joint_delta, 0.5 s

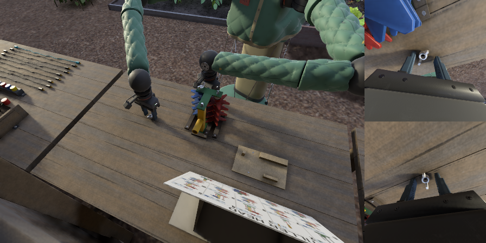R joints 94 18 -109 76 -82 73 -135, 908 1 17, 0 1 -100, 19 -98 -1, 47. L joints 88 44 -101 121 82 -81 66, 637 122 16, 0 0 -100, -20 -98 0, 47. Torso joints 591. Camera 1178 544 698, -40 -47 -79, -71 70 -6

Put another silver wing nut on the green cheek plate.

L498498500497497503500462
